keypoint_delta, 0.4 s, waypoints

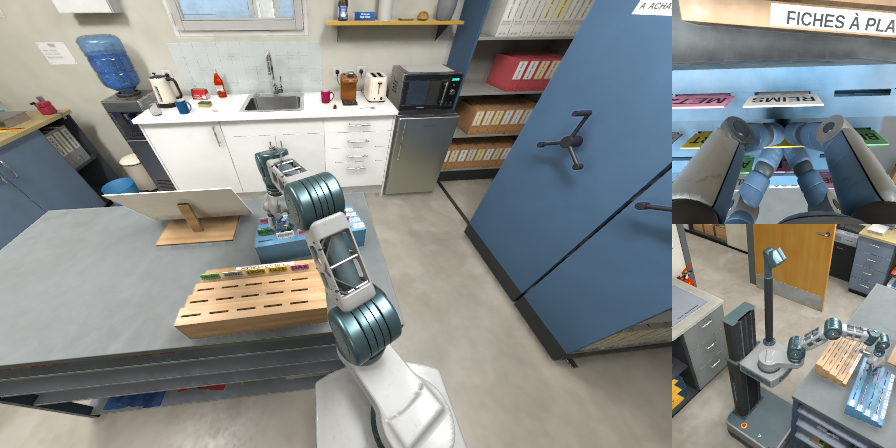R -189 593 595, 0 100 1, -83 -1 55, 5, tips 0 -12 158, 13 0 157, 0 12 158, -13 0 158. Base. Camera 703, 0 70 71, 100 0 0

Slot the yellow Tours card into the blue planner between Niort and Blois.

R492468493514500490484499510t500490499i508500500m500509499r491500499 B500500500
